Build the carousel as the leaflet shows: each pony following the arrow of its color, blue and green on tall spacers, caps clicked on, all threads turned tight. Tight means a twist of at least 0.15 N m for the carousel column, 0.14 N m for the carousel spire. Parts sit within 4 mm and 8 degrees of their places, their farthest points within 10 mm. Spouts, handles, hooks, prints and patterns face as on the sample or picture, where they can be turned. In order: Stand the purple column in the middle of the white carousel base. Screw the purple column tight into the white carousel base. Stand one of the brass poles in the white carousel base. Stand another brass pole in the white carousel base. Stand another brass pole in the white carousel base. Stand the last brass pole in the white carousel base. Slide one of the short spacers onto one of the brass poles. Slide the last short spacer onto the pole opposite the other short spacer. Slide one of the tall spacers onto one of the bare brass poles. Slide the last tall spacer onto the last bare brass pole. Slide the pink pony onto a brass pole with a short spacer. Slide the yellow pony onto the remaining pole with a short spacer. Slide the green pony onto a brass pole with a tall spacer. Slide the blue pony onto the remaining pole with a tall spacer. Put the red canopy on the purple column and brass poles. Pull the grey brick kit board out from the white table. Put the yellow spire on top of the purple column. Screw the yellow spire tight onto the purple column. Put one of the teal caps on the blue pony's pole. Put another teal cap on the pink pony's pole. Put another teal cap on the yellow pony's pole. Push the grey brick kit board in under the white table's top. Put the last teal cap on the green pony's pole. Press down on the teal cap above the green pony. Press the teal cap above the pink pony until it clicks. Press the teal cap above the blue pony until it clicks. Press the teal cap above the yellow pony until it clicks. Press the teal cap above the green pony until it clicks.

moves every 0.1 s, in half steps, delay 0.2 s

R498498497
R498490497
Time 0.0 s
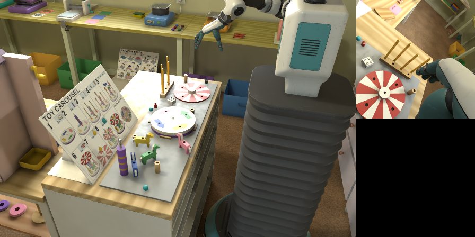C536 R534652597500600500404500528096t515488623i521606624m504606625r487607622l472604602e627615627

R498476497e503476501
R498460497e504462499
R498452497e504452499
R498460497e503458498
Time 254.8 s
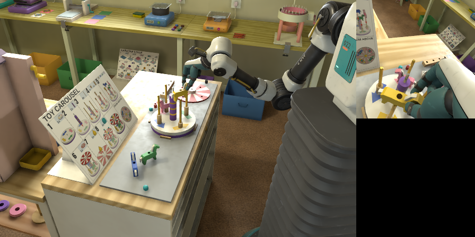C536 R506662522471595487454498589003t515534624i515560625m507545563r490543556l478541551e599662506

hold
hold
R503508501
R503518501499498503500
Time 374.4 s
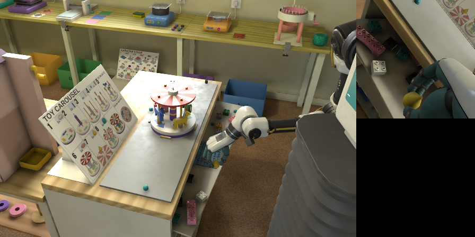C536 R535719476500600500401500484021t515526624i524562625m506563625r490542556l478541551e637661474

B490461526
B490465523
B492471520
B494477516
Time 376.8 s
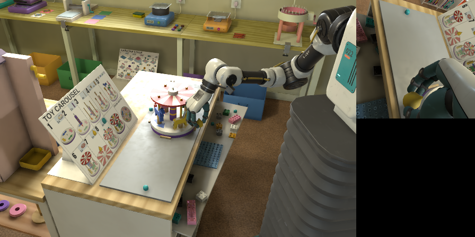C536 R517686503512599511419515444021t515527624i524562625m506563625r490543556l478541551e607647528

R451410542504466492500
R452418547501462494500
R457438548496462498500
R464458546491462501500t501512497i499494498m499493497
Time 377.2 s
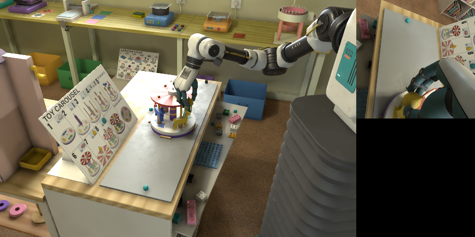C536 R507667513514598517436522427021t515527624i524562625m506564626r490543556l478541551e589638533

R470476544488462503500t501513496
R474484544487464506500t501514496i499493498m499492497
R476490543487464506500
R476492543487464506500t501512498i499495499m500494498
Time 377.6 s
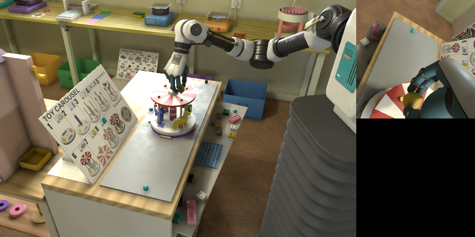C536 R500661523508599512458514410021t516527624i524562625m506563626r490543556l478541551e579631533

R476492540487464506500t501509498i499496499m500495498
R480494538487466506500
R486508526491474504500
R493520514495486503500t500510498
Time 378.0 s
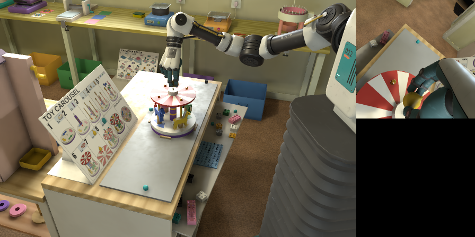C536 R494660531502600503481503402021t516526624i524562625m506563626r490543556l478541551e567625529

R498518504498494501500
R503504501
hold
hold
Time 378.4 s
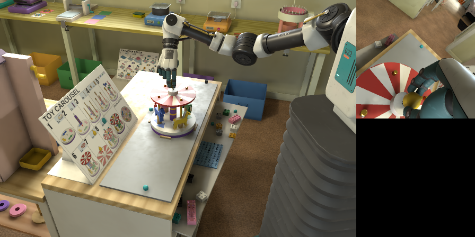C536 R492664533501600500488500401021t515526624i524562625m506563625r490543556l478541551e563624526

hold
hold
R505494497
R508494497
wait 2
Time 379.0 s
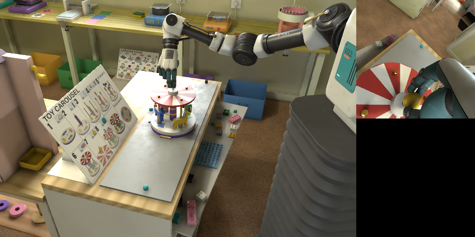C536 R493664533501600500488500401021t515526624i524562625m506563625r490543556l478541551e564624526

hold
R502502499501500502500
R503508501502500503500
R504512499
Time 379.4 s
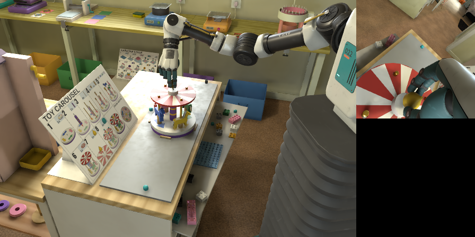C536 R493664534501600500488500401021t515526624i524562625m506563625r490543556l478541551e564624526

R504510499
R503506498
hold
Rt501511497i499495498
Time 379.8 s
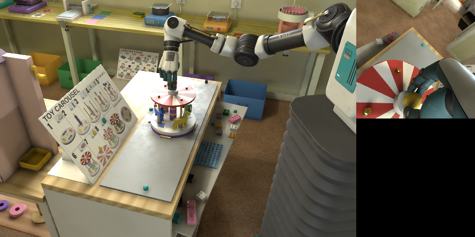C536 R493667534500600501488501401021t515527624i524562625m506563625r490543556l478541551e565625526

Rt501513496i499494498m500494498
R503498498500504500500t501514496m500493498
R503498498501522502500t501513497
R503498501501544502500t501512497
R503498501498570501500i499495499m500494498
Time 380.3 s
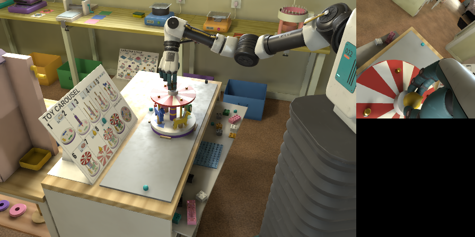C536 R493667534500600501482501402020t515527624i524562625m506563625r490543556l478541551e567626528

R503498501498590501500t500511497
R503498501498594501500
R502498499498590501500
R500498500500586500500
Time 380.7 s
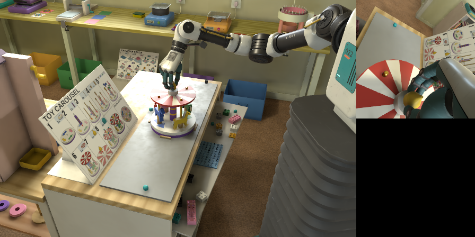C536 R493667534500600501432501427020t515528624i524563625m506564626r490543556l478541551e585627540

R500498500500584500500
R502498499500584500500
R502498499500590500500
R502498499500598500500
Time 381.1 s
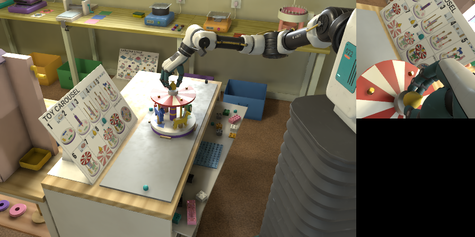C536 R493667533500600500402501478021t515528624i524563625m506564626r490543556l478541551e596628543

R502498499500604500500t501509498m500492497
R503498501502608499500
R503498501502610499500
R504498499502610499500
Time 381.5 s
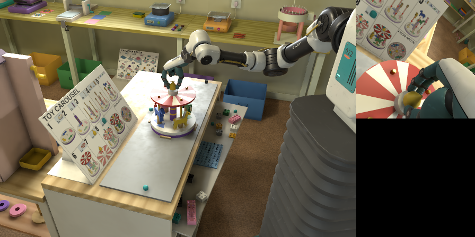C536 R493667534500600499413500549021t516528624i524563625m506564626r490543556l478541551e591645526

R504498499502610499500
R506498498501610497500
R506498498501598497500
R506498498502574499500t498510497m500494498
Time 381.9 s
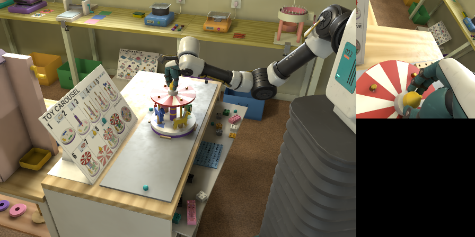C536 R492667534499600499474501597021t517527624i524563625m506563625r490543556l478541551e574650503

R505498497502548499500
R506498498501522497500
R506498498499506498500
hold
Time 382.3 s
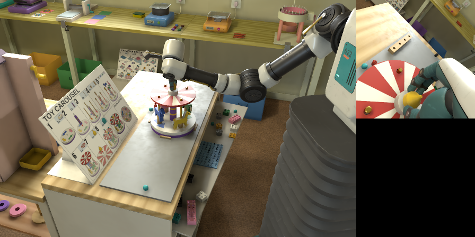C536 R493667534500600500512500599021t516527624i524563625m506563626r490543556l478541551e565646496

hold
Rt499505499i500497499m500497499
Rt499500500i500499500m500499500
Rt500498500i500502500m500502500
R505498497t500496500i499504500m500504500
Rt499494500i500509500m500509500r500499502l500499502
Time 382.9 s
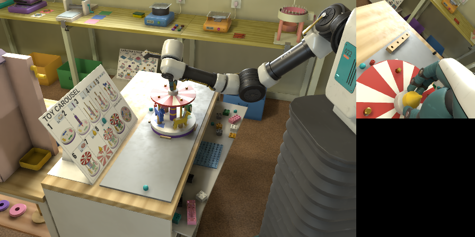C536 R493667534500600500513500599023t516526624i524564626m507564626r490543556l478541551e565646496

Ri499508499m500507499r501497503l500499504
Rt499499500r500498506l500499503
Ri500501500r500499504l501499505
R502496499500488500500m500499500l501499504
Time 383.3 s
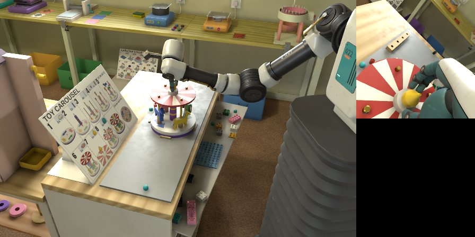C536 R493667534500600500512500599037t515521624i523573625m507572625r490540559l478540554e565646496

R502496499500468500500r500500502l501499504
R503496501500440500500i500499500r500500502
R503496501501414502500r500500502
R502496499501398502500r500500502l500500501
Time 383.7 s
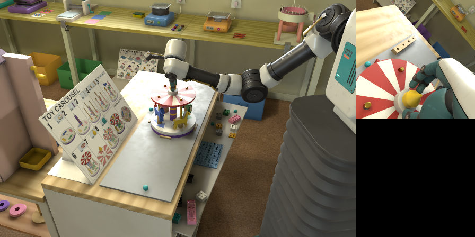C536 R493667534501600500489501599035t515522624i524572625m506571625r490540563l479539559e570649499

R502496496500392500500r500500502
R502494496498390501500r500500502
R501494497498392501500
R501496497498394501500
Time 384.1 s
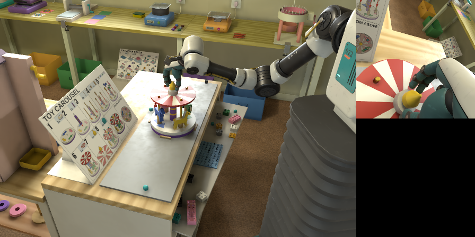C536 R493667534501600501424500564035t515522624i524572625m507571625r490540565l478539560e587649519

R501496494498394501500
R501496494498400501500
R501494497498408501500
R499494498498416501500
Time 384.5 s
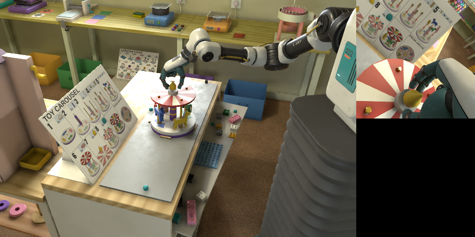C536 R493667533501600501400501494035t515522624i524572625m507571625r490540566l478539560e596632540

R497494499498418501500
R500496500500418500500
R499498498500414500500
R501498497500408500500
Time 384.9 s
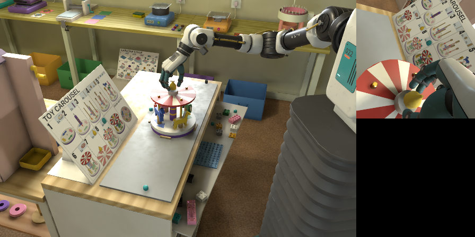C536 R493667534500600501421501439035t515522624i524572625m507571625r490540566l478539560e589627542

R501496494500404500500
R501494494500416500500
R502496496500436500500
R505496497502466499500
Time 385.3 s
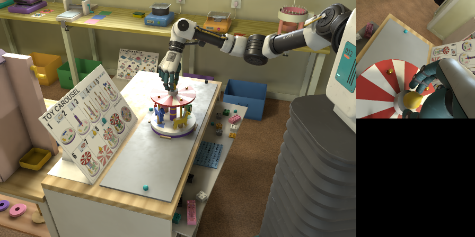C536 R493667533499600500473500404035t515522624i524572625m507571625r490540566l478539560e570627530

hold
hold
hold
R503496501t500504500i500495500m500496500
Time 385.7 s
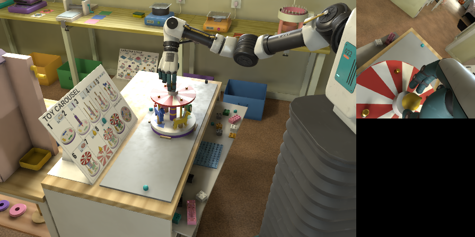C536 R493667533500600500488500401035t515522624i524572625m507571625r490540566l478539560e565625526

R502498499500504500500
R502498499500522500500t500504500i500495500m500496500
R503496501500544500500t500499500i500495500m500496500
R504496502501570502500i500495500m500496500
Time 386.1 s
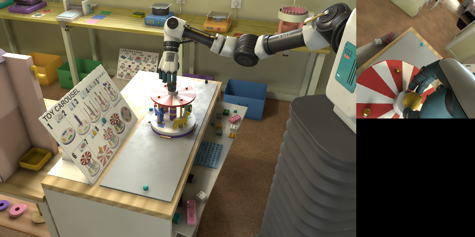C536 R493667534500600500482500402028t515524624i524567625m506567625r490540566l478539560e566626527

R503496501501588502500i500495500m500496500
R504496499498592501500t500501500i500499500m500499500
R503496501498588501500t500506499i499497499m500498499r500500499l500500499
R500496500500586500500t501510498i499496498m499495498r500500497l501500497
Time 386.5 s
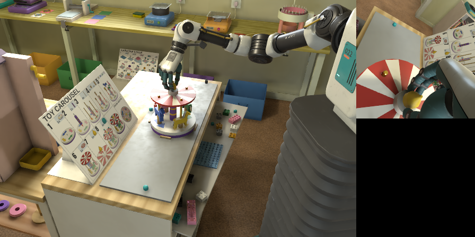C536 R493667534500600501432501427026t515524624i524564626m507566626r490540566l478539560e585627539

R500498500501584502500t501510498i499494498
R502496499501584502500t501509498i499493498m500493497r500500497l501501497
R502496499500588500500t500508498m500494498r500500497l501501497
R500496500500596500500
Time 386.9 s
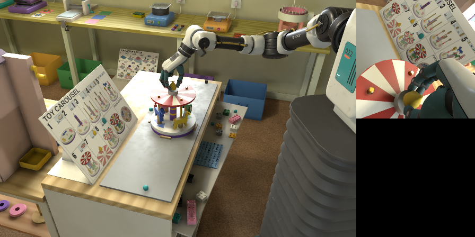C536 R493667534500600501402501479021t516528623i524564625m506566625r490540563l479539557e596629543

R501496502500604500500r500500497l500500498
R503496501501608502500t499508498l500500498
R503496501502610499500r500501497l500500498
R503498501502608499500
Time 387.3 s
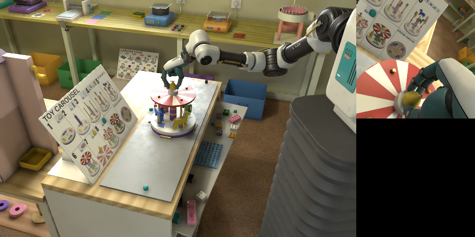C536 R493667534500600499413500550021t516528623i524563625m506565625r490540559l479540554e591645526

R504498502502608499500l500501498
R506496501502608499500
R504496499502596496500r499501499
R504496499503576498500
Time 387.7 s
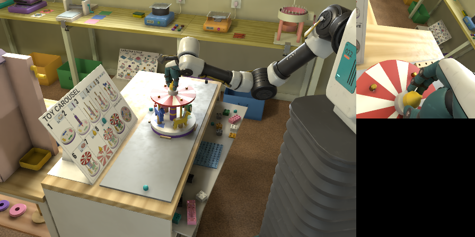C536 R493667534499600499473501596021t516528624i524563625m506565625r490541557l479541552e574650503

R506496498502548499500
R507496500500522500500t499509498r500501499l500501500
hold
hold
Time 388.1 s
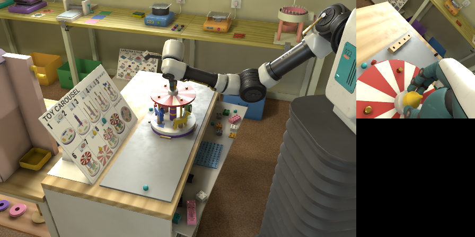C536 R493667534500600500512500599021t516527624i524562625m506564625r490542557l478541551e565646497

Rt499507499i499496499m500497499
Rt500502500i500499500m500499500
Rt500499500i500501500m500501500
Rt500497500i500503500m500503500
Rt499495500i500505500m500505500
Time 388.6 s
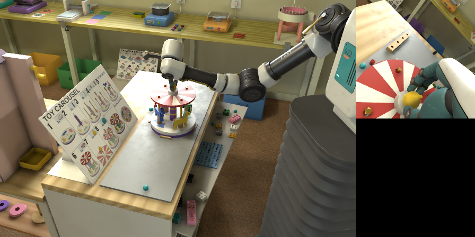C536 R493667534500600500513500599022t516527624i524563626m506565625r490543556l478542551e565646496

hold
Rt500499500i500503500m500504500r500500501
Ri500504500r500499502l500498503
Rt499500500i499503500r500498506l501497505
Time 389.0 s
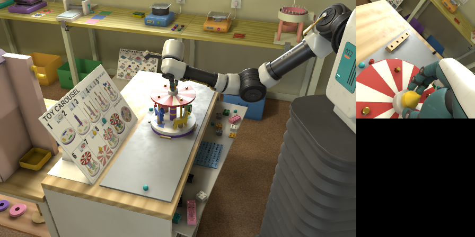C536 R493667534500600500512500599032t516522624i524568626m506570625r490542556l478542551e565646497

Rr500499504l500499503
R502496499500496500500l501498503
R502496499500478500500r500500502l501499503
R503496498500456500500
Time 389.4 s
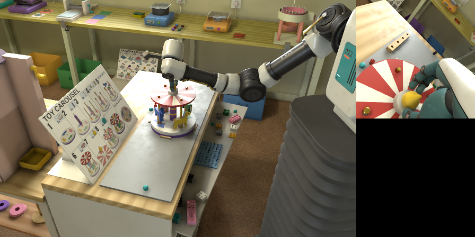C536 R493667534500600500512500599034t515522624i524571626m506571625r490541561l478540555e565646497

R503496498501428502500r500500502
R502496499501404502500r500500502l500500501
R502496499500392500500r500500502l500500501
R502496499500390500500r500500502
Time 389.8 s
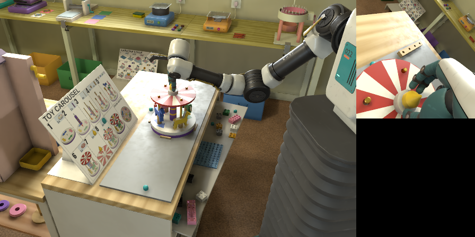C536 R493667534500600500473500596034t515522624i523571626m506571625r490541563l479538558e576651505

R501496497498390501500l500501501
R501496494498392501500
R501494494498394501500
R501494494498396501500r500499501
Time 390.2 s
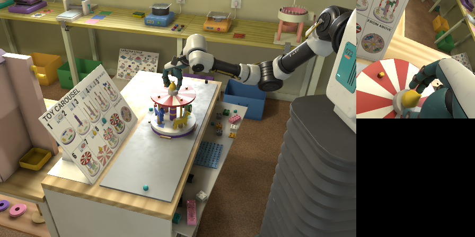C536 R493667535501600501413500549034t515522624i523571626m506571625r490541565l479539559e592643528

R501494497498402501500
R499496498498412501500
R497496499498416501500
R499496498498418501500
